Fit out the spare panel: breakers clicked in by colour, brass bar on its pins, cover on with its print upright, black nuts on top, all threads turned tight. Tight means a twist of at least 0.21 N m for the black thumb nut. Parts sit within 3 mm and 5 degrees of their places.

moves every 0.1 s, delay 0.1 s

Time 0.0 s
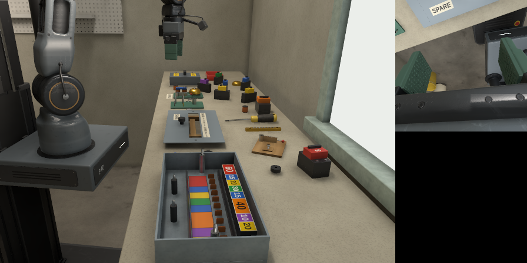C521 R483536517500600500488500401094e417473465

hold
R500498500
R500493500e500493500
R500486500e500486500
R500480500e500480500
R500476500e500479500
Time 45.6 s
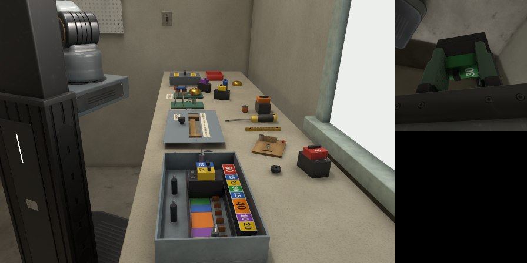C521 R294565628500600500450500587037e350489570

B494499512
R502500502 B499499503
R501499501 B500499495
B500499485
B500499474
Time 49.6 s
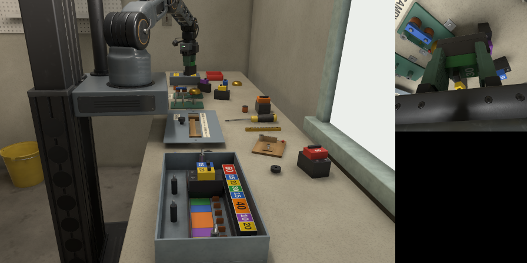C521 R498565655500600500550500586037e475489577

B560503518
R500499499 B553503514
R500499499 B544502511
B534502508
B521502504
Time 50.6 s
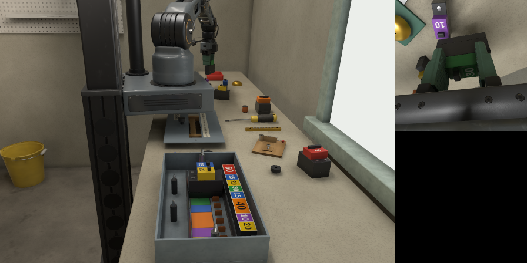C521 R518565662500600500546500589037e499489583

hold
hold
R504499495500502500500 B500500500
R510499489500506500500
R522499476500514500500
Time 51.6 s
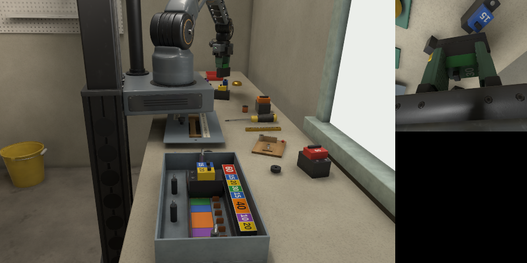C521 R539565636500600501581499558037e509470570

R534500441499527500500
R532500439499527500500
R530499437500527500500
R528500435500527500500
R526500434499526500500
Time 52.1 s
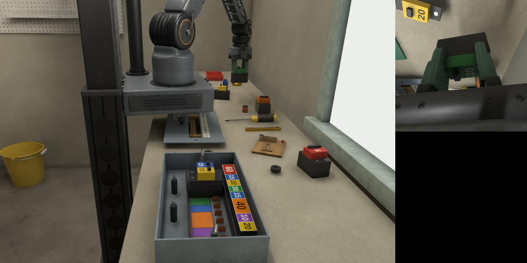C521 R555565603500600501599500512037e516457554

R523500433499526500500
R520499432499527500500
R518499430499527500500
R516500430500527500500
R513500429500527500500
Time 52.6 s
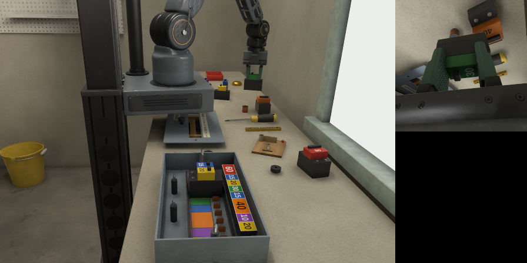C521 R564565567500600501593500464037e520449536

R510500428499527500500
R508500427499526500500
R505500428499526500500
R502500428499527500500
R500500428499527500500
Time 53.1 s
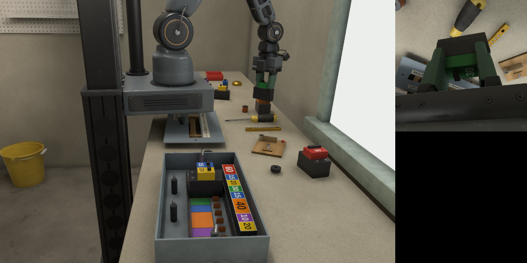C521 R567565529500600501565500424037e520445519

R497500427499527500500
R494500428499527500500
R492499429500527500500
R490499430500527500500
R487500430499526501500
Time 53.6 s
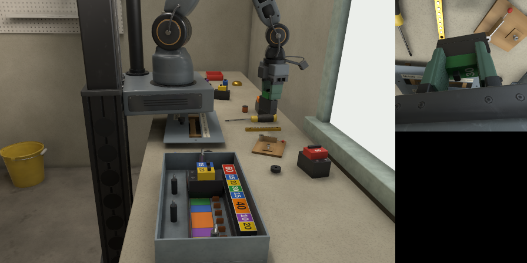C521 R562565492501600501521501402037e517444503

R485500431499526501500
R483500433499527500500
R480500434499527500500
R478500435499527501500
R476500437500527501500
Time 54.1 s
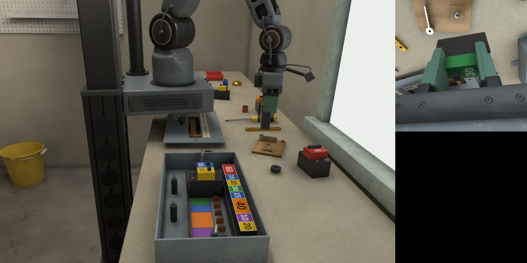C521 R552566458500600500473501404037e513445487

R475499439500527500500
R473499440499526500500
R471500442499526501500
R470500444499527501500
R468500447500527500500
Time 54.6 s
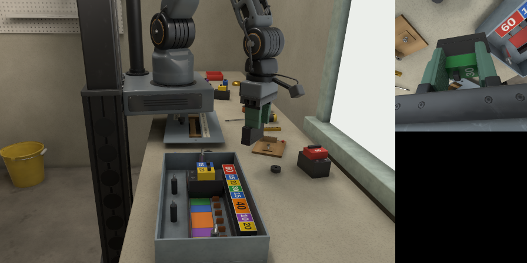C521 R537566428500600500431500428037e507449473

R467499449500527500500
R466499451500527501500
R465500453499527501500
R465500456499526500500
R466500460500525500500
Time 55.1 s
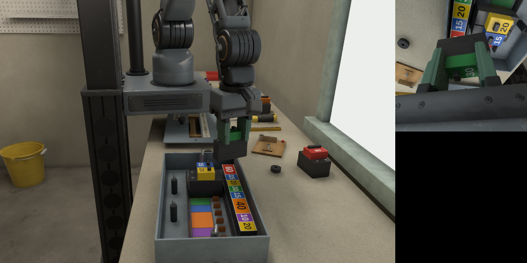C521 R518566404501600500405501469037e499455461

R469499465500523501500
R477500475500517501500
R487499486499510500500
R495500495
R499499499500501500500
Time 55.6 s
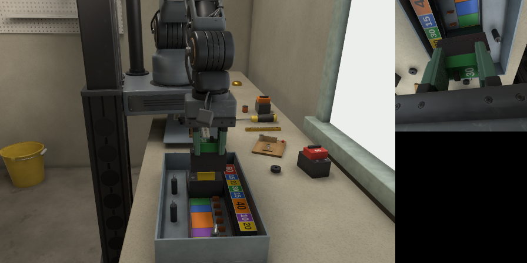C521 R508566393500600500400500496037e494459455

hold
hold
hold
hold
R500507500
R500516500
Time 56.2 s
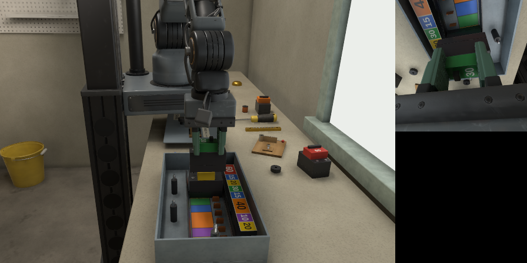C521 R508567393500600500400500496037e494460455

R500528500
R500535500
R500531501
R500521502
R500513502
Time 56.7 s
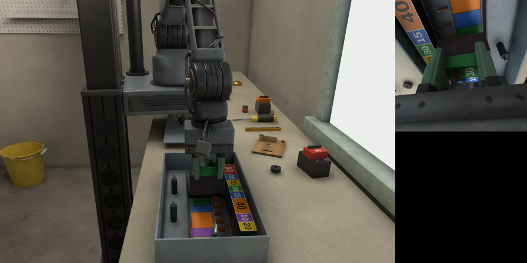C521 R508581393500600500400500496037e496467449

R500510501
R500511500
R500512500
R500513501
R500513500
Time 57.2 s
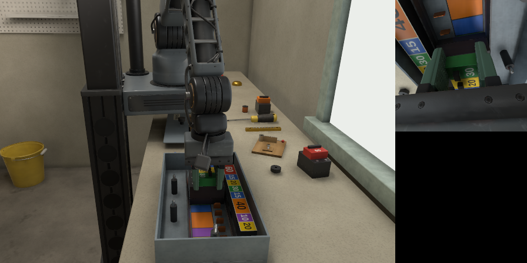C521 R507586394500600500400500496037e496471446

R501514500
hold
R501511500
R500507500
R500502500
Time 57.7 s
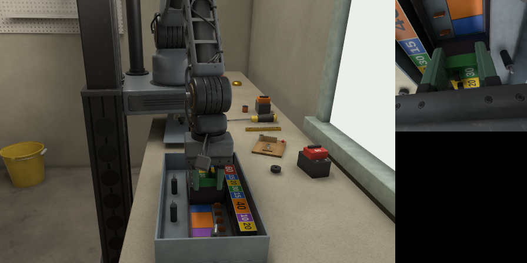C521 R507586394500600500400500495037e496471446

R500498500
R500497500
hold
hold
R500497500500500500514
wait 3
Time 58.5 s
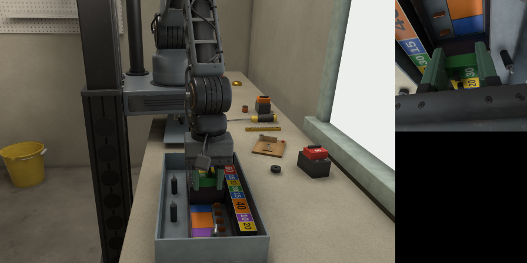C521 R507586394500600500400500495037e496470447

hold
R500501501500500500500
hold
hold
hold
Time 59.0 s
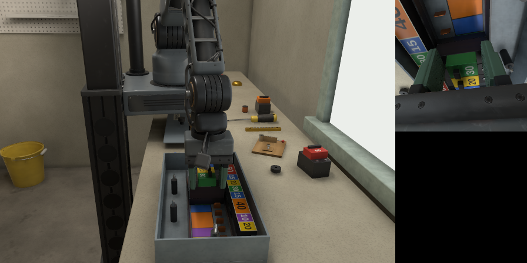C521 R508585394500600500400500495051e496470447

R501489500500500500507
R502477502500498500500
R509469509500493500500
R518471518500486500500
R528482527500478500500
